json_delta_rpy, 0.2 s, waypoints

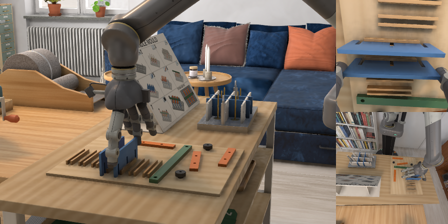R 606 344 844, 1 -1 -100, 13 -99 1, 141, tips 0 -83 178, 30 116 164, 0 81 180, -30 119 162. Camera -26 1428 1264, 41 -87 -26, -90 -43 -1

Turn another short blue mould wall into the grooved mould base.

{"arm": {"position": {"x": 0.3, "y": -1.2, "z": 14.8}, "grip": 0.82, "thumb": {"thumb_x": 0.0, "thumb_y": 26.0, "thumb_z": 4.0}, "index": {"index_x": 0.0, "index_y": -6.0, "index_z": 4.0}, "middle": {"middle_x": 0.0, "middle_y": -41.0, "middle_z": 3.0}, "ring": {"ring_x": 0.0, "ring_y": -8.0, "ring_z": 6.0}}}
